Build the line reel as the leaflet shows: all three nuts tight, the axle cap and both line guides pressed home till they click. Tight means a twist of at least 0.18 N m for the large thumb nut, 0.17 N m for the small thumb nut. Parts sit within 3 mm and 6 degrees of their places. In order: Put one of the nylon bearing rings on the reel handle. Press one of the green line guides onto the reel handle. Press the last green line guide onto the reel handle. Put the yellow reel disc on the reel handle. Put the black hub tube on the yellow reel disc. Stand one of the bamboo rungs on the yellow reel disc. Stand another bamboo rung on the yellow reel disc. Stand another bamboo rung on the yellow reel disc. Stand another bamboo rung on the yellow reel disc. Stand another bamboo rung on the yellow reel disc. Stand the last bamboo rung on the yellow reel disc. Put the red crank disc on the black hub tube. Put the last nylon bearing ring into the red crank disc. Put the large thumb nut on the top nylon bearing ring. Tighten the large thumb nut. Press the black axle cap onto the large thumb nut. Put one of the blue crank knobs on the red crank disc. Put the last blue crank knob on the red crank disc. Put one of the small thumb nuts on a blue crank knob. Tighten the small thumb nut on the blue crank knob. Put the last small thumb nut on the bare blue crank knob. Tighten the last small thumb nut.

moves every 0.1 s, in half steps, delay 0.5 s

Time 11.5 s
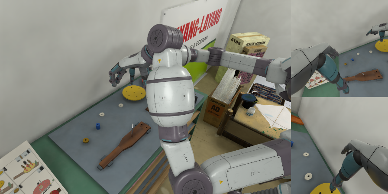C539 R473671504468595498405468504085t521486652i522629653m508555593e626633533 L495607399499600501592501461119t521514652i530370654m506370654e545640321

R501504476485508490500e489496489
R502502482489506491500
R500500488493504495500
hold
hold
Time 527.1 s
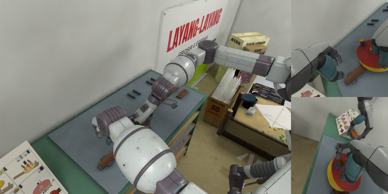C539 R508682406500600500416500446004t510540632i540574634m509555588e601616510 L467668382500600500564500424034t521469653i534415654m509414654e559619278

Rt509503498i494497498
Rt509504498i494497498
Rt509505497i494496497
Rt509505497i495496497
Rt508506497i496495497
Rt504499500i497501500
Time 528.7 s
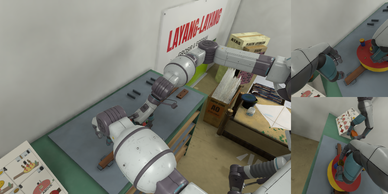C539 R509682406500600500416500446013t522534632i530580635m509555588e601616510 L467668382500600500564500424034t521469653i534415654m509414654e559619278

Rt506505499i496495498
Rt506504499
Rt507503498i496496498
Rt508503497i495497497
Rt509503497i494497497
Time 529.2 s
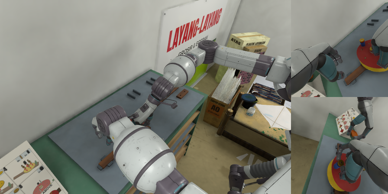C539 R508682406500600500416500446001t511542633i539571634m509555588e601616510 L467668382500600500564500424034t521469653i534415654m509414654e559619278

Rt510504497i494497497
Rt509505498i494496498
Rt508506497
hold
Rt503499499i499502499
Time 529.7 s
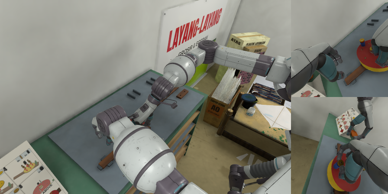C539 R508682406500600500416500446003t514540633i536572635m509555588e601616510 L467668382500600500564499424034t521469653i534415654m509414654e559619278

Rt502498499i500505499
Rt500498500i501505500
Rt495499500i505502500
Rt489501500i510498500
Rt486503500i512495500
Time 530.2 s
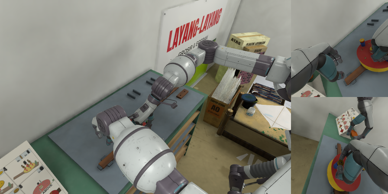C539 R508682406500600500416500446008t523537633i527575635m509555588e601616510 L467668382500600500564499424034t521469653i534415654m509414654e559619278

Rt489505500i508494500
Rt496506500i503494500
Rt503508499i498492498
Rt506509498i495491497
Rt507506499i496494498
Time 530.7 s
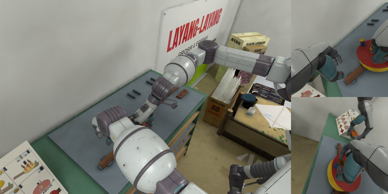C539 R509682406500600500416500446012t519535633i532580635m509555588e601616510 L467668382500600500564500424034t521469653i534415654m509414654e559619278

Ri496496498
Rt507504498i496496498
Rt508503498i495497498
Rt509503497i494497497
R500502500t509504497i494497497
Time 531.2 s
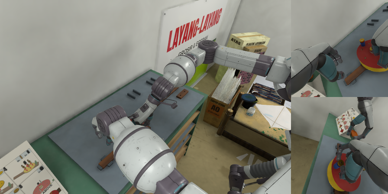C539 R508682406500600500416500446000t511543633i539570634m509555588e601616510 L467668382500600500564499424034t521469653i534415654m509414654e559619278

Rt509505497i494496497
Rt509506497
Ri497495498
Rt503499500i498501500
Rt502498500i499504500
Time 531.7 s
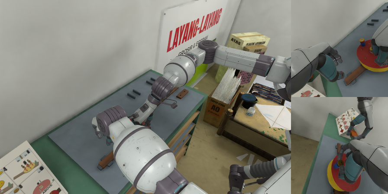C539 R508682406500600500416500446004t516540633i535573635m509555588e601616510 L467668382500600500564499424034t521469653i534415654m509414654e559619278

Rt501497499i500505500
Rt498498499i504503500
Rt491500500i508500500
Rt487503500i512496500
Rt487505500i511494500
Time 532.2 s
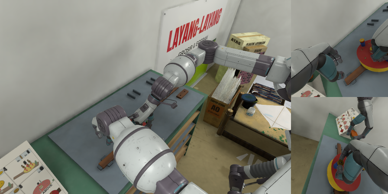C539 R508683406500600500416500446008t523537633i527576635m509555588e601616510 L467668382500600500564499424034t521469653i534415654m509414654e559619278

Rt493506500i505494500
Rt500507499i499493498
Rt505509499i495492498
Rt507507499i495493498
Rt506505499
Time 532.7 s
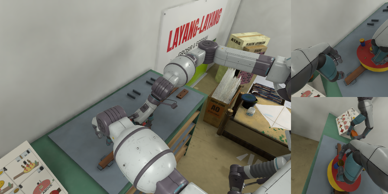C539 R508683406500600500416500446012t516535633i535579635m509555588e601616510 L467668382500600500564500424034t521469653i534415654m509414654e559619278

Rt507504498
Rt507503498i496496497
Rt508503498i495497497
Rt509503498i494497497
Rt509504497i494496497
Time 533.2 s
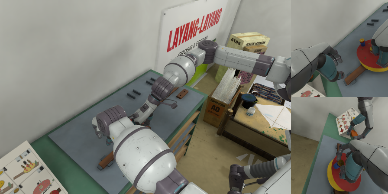C539 R508683406500600500416500446000t511543633i538571634m509555588e601616510 L467668382500600500564500424034t521469653i534415654m509414654e559619278

Rt509505497i495496497
Rt508506497i496495497
Rt504499500i497501500
Rt503498500i499503500
Rt502497499i500505500
